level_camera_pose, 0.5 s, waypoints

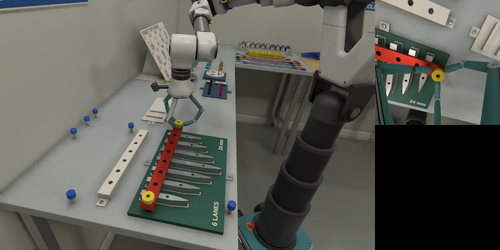R -6 444 656, 0 100 0, 36 0 93, 34, tips 0 -23 167, 21 12 167, -21 12 167. Base. Camera 473, 4 54 84, 100 -7 0
R499611414500600500536500593034t500500500i500500500m500500500 B500500500

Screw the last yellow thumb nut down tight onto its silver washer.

R498611414500600500566500575012t500505500i495497500m505497500 B499500500
